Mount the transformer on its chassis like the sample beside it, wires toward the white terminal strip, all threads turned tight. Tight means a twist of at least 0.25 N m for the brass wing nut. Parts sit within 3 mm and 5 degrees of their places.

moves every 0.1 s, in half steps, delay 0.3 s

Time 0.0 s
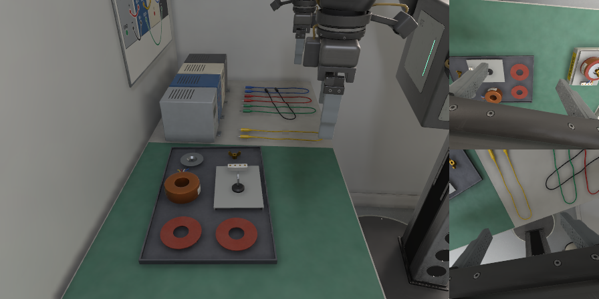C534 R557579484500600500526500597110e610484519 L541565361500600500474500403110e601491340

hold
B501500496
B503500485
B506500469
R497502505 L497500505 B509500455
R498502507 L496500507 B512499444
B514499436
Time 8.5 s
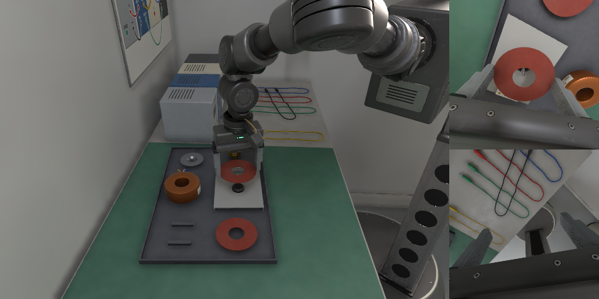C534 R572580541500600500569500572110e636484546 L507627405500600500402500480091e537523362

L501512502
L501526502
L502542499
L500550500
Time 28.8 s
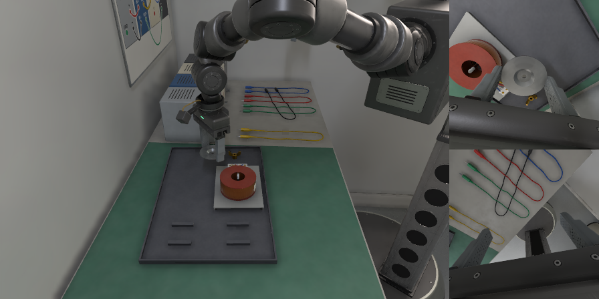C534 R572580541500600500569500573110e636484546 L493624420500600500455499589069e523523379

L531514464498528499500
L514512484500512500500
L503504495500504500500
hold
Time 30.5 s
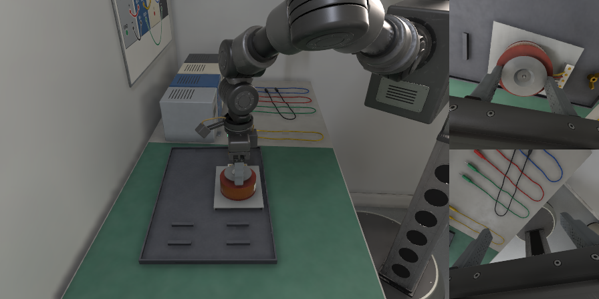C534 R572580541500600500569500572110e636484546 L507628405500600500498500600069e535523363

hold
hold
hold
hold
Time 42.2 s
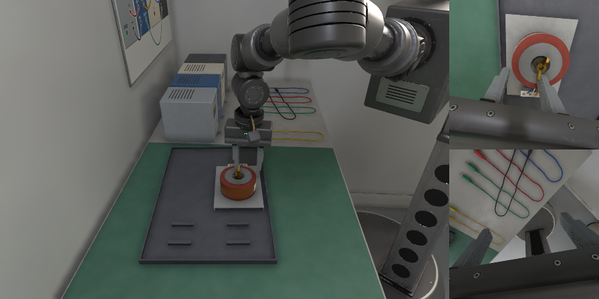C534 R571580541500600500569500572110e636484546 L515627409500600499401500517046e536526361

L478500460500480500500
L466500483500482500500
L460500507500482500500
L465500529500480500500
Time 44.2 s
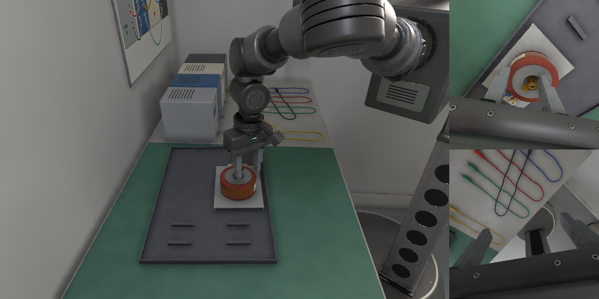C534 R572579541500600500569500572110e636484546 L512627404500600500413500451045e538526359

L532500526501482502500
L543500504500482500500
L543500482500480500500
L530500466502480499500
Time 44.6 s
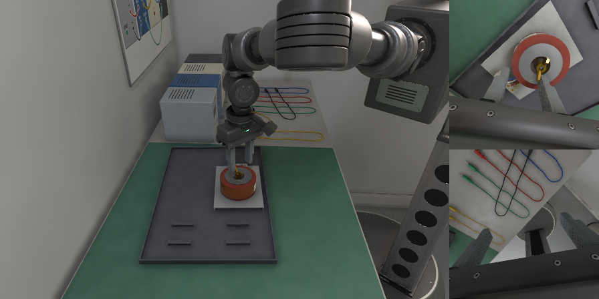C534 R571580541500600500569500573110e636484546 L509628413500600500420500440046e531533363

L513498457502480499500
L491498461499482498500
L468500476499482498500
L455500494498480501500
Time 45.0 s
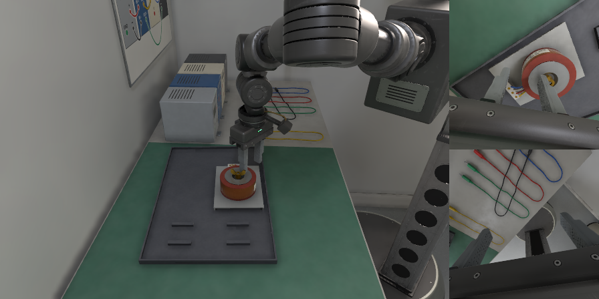C534 R572580541500600500569500572110e636484546 L516628411499600500429500429046e535529360

L448500515498480501500
L455500532500480500500
L469502544501480502500e463528523
L494502545501482502500e470506527
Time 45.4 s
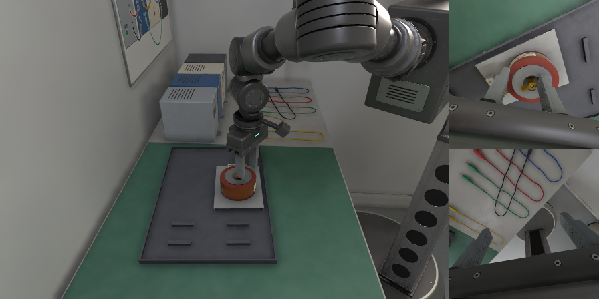C534 R572579541500600500569500572110e636484546 L512627406500600500439500421045e537528359

L519500538501482502500e483492521
L538498523500482500500e497490505
L548498501500482500500e512488492
L542500480500482500500e524482483
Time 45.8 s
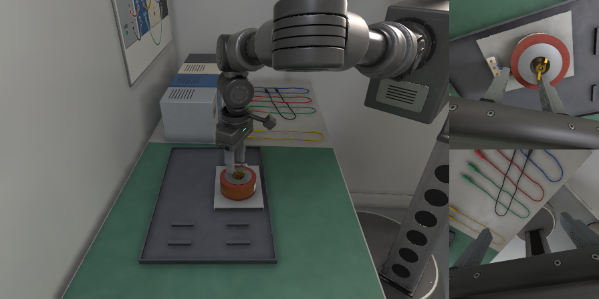C534 R571580540500600500569500573110e635484546 L506628413500600499451500413047e530532364

L527500465502480499500
L505500461502480499500
L479500464500480500500
L462500476498480499500
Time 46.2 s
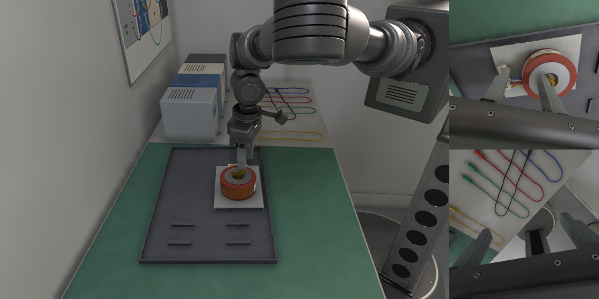C534 R572580541500600500569500572110e636484546 L514628414500600499462499407046e531530364

L446500493498480499500
L457504496500486500500
L484508486
L509510481
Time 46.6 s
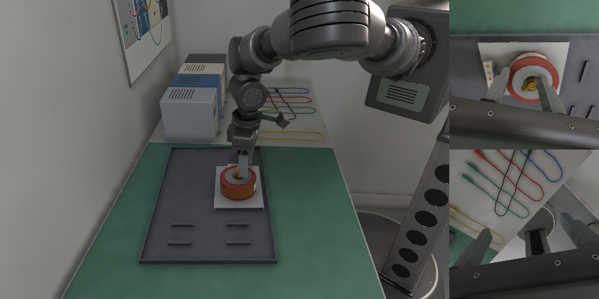C534 R572579541500600500569500572110e636484546 L511628408500600500476500403045e535527361

L511504488
L505500496
hold
L498500501500500500460
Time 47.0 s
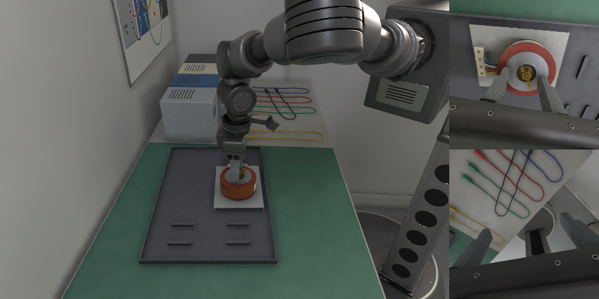C534 R571580541500600500569500573110e635484546 L507629405500600500482500402046e535528361

L500500500500500500460
L502498499500500500460
L502498499500500500461
hold
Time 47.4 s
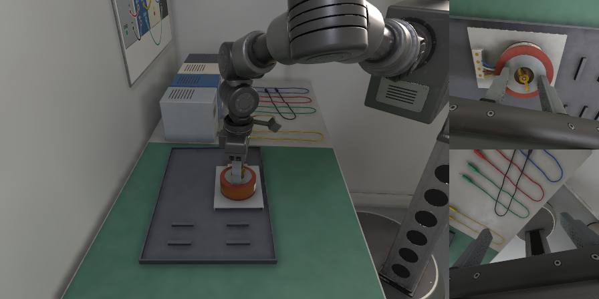C534 R572580541500600500569500572110e636484546 L507629405500600500482500402046e536528361

hold
hold
hold
hold
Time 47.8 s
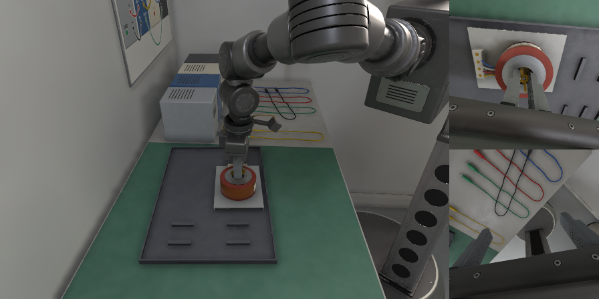C534 R572580541500600500569500572110e636484546 L508629405500600500482500402013e536528361

hold
L498500501498516501506
L498500501498538501500
L498500501500566500500
L500500500500588500500
L500500500500600500500
L500500500500602500500
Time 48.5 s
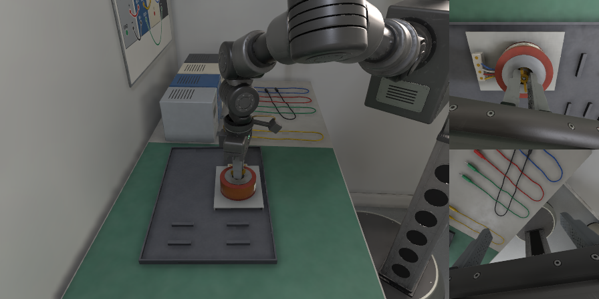C534 R572579541500600500569500573110e636484546 L507629405500600500471500404013e535528361

L500500500500602500500
L501500502500602500500
L501500502500602500500
L501500502500600500506
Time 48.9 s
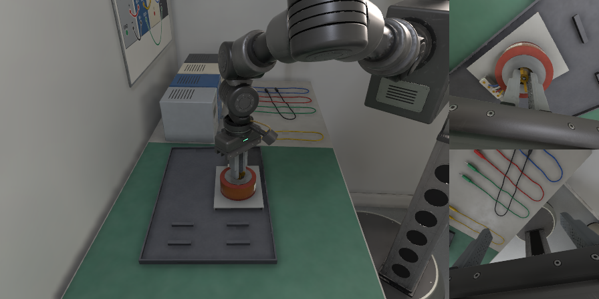C534 R572580541500600500569500573110e636484546 L507629405500600500419500442013e535527361

L501500502500580500500
L500500500500562500500
L500500500500548500506
L500500500500538500500
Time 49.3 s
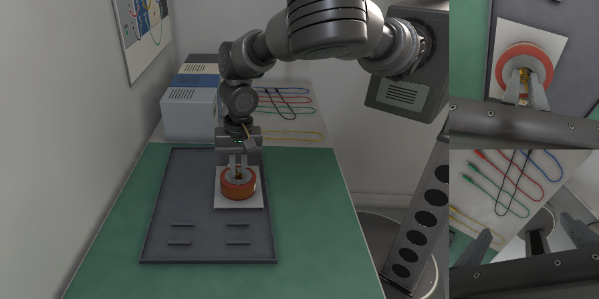C534 R572580541500600500569500572110e636484546 L507629405500600500400500508014e535526362

L500500500500524500506
hold
L500500500500506500506
hold
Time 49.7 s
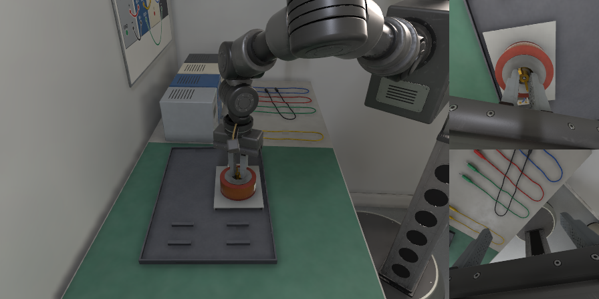C534 R572580541500600500569500572110e636484546 L507629405500600500409500541016e535526362

hold
L500500500500504500529
hold
hold
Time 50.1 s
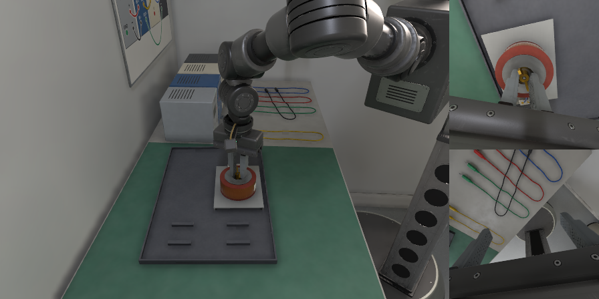C534 R572580541500600500569500572110e636484546 L507629405500600500410500544017e535526362

hold
L501492502
L501478502
L504450501500500500540
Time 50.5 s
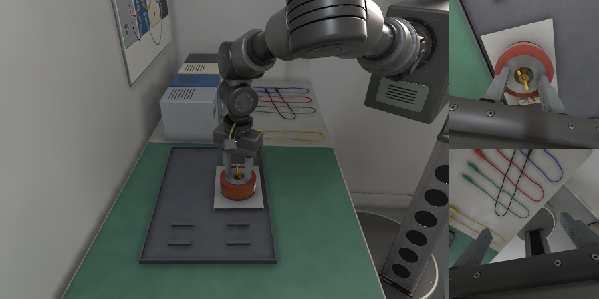C534 R572580541500600500569500572110e636484546 L507629405500600500411500545046e535526362

L509418504500500500540
L523400508500500500540e550422508
L540402516500500500540
L547422518500500500540
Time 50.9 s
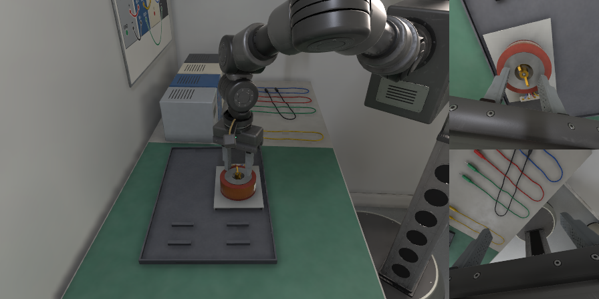C534 R571580541500600500569500572110e636484546 L507625405500600500411500545046e537522362

L537446514500500500531
L521470507
hold
L501498502
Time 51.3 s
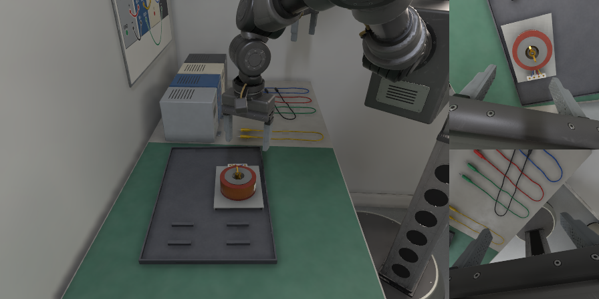C534 R572580541500600500569500572110e636484546 L514606408500600500411500545093e548508363

L501500502
hold
hold
hold
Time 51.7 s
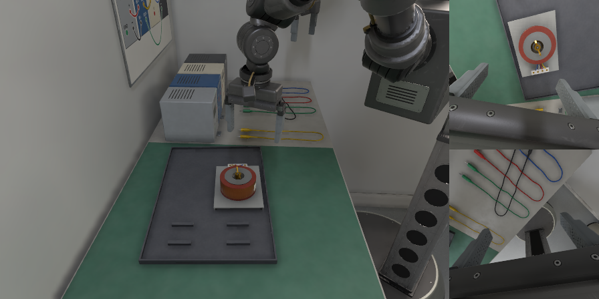C534 R572580541500600500569500572110e636484546 L517602409500600500411500545110e551505363

hold
hold
hold
hold
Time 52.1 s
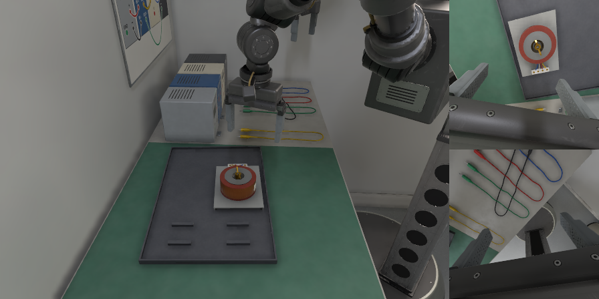C534 R572579541500600500569500572110e636484546 L517602409500600500411500545110e551505364

hold
hold
hold
hold
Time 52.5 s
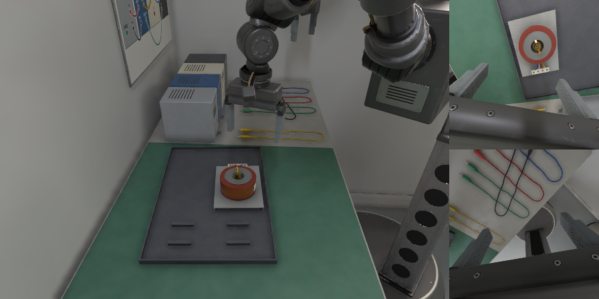C534 R572580541500600500569500572110e636484546 L517602409500600500411500545110e551505363

done
